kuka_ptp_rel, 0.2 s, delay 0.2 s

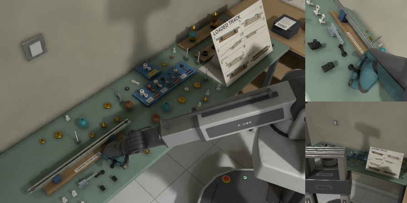R joints -26 69 106 -27 -38 44, 650 256 -2, 0 -1 -100, 100 -1 0, 7, tips 18 29 104, 18 66 105, 6 36 87, -9 31 78, -18 32 70. Torso joints 693. Base. Camera 213 867 1203, 26 -61 -74, -92 -39 0

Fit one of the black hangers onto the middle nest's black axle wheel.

GRIP(0.0)
SET_thumb({thumb_x 0.0, thumb_y 1.0, thumb_z 0.0})
SET_index({index_x 0.5, index_y -2.0, index_z -0.3})
